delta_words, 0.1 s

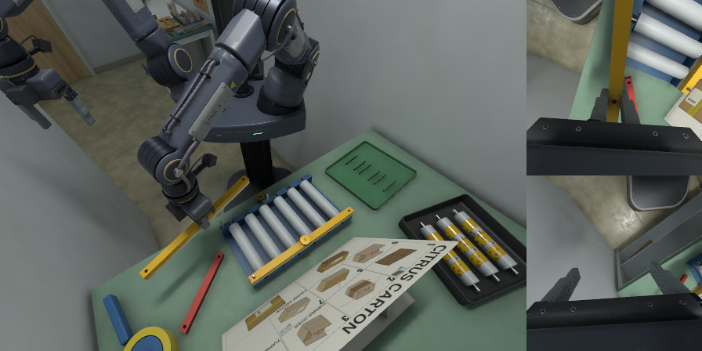R -523 325 473, 0 100 0, 100 0 -1, 110. L -202 511 279, 0 100 -1, 77 0 -64, 18. Base. Camera 1454, -7 78 63, 100 9 0

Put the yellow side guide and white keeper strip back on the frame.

R right 0 tipaway 0 L right 41 up 2 away 29 cw 4 close 18 B500500500
